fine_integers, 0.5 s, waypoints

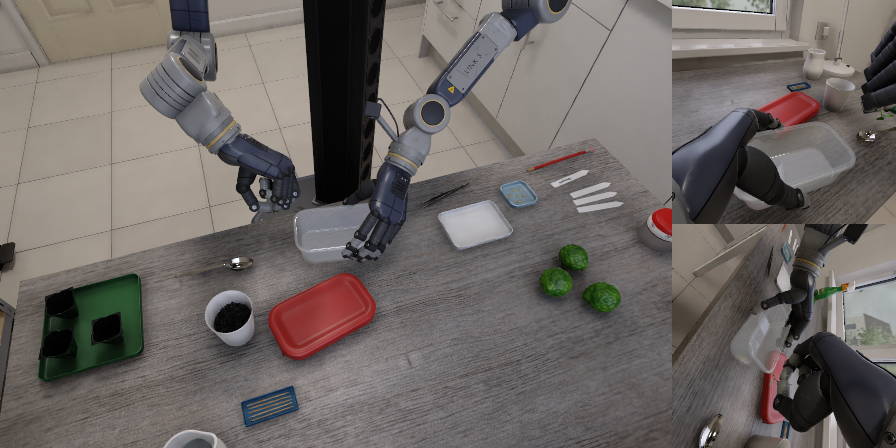R 427 147 114, 42 27 -87, -54 84 0, 0, tips 18 38 106, 20 52 108, 6 45 62, -10 42 56, -22 42 51. L 355 243 48, 43 -53 -73, -83 -54 -10, 89, tips 16 3 125, 21 -103 125, 4 -98 125, -12 -100 122, -27 -102 103. Camera 756 433 649, -53 -28 -80, -46 89 -1
42653,14712,11376,-7472,25267,2022,0,1755,3841,10634,1958,5154,10774,625,4542,6244,-1050,4242,5601,-2205,4184,5103,35473,24290,4841,23491,-13331,9873,8873,1565,322,12485,2084,-10265,12458,407,-9837,12537,-1217,-9975,12150,-2709,-10241,10325

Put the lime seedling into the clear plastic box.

42675,14720,11364,-7470,25267,2023,0,1753,4224,10376,2016,4856,10532,628,4467,6318,-1071,4267,5571,-2166,4181,5100,35460,24297,4809,23498,-13317,9829,9600,1563,812,12462,2120,-10742,12409,407,-10369,12537,-1217,-10376,12150,-2712,-10601,10086
